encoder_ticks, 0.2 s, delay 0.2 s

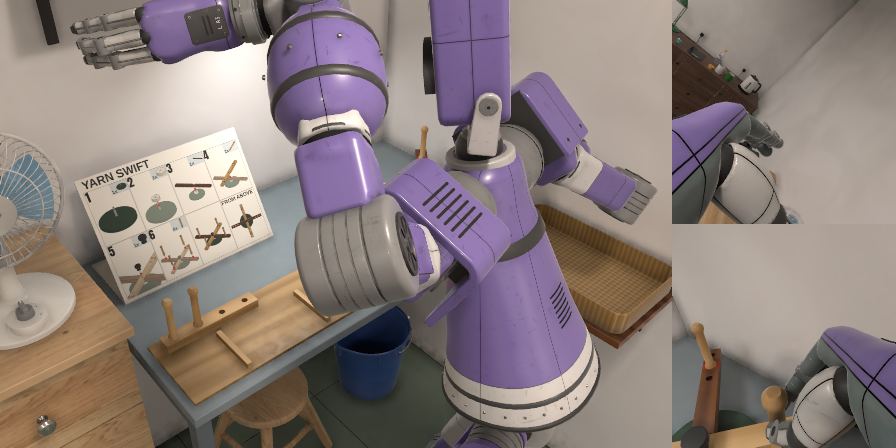R joints -33 40 52 117 29 -59 89, 277 -599 187, 56 5 -83, 7 -100 -1, 4, tips 15 32 124, 16 57 126, 7 45 62, -10 43 56. L joints 42 124 33 119 80 -88 148, 333 359 785, 98 -7 -20, -6 -100 6, 96, tips 15 12 123, 21 -106 124, 4 -106 125, -13 -107 122. Torso joints 511. Base. Camera -284 824 1014, 47 -67 -57, -82 -58 0
1675,2500,2635,3380,2377,1376,3066,4,15,32,124,16,57,126,7,45,62,-10,43,56,2527,3463,2418,3399,2958,1047,3732,96,15,12,123,21,-106,124,4,-106,125,-13,-107,122,511,0,0,2048

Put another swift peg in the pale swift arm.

1687,2512,2650,3251,2384,1431,3051,0,16,45,120,18,44,120,7,45,62,-10,43,56,2527,3463,2418,3399,2958,1047,3732,96,15,12,123,21,-106,124,4,-106,125,-13,-107,122,511,0,0,2048
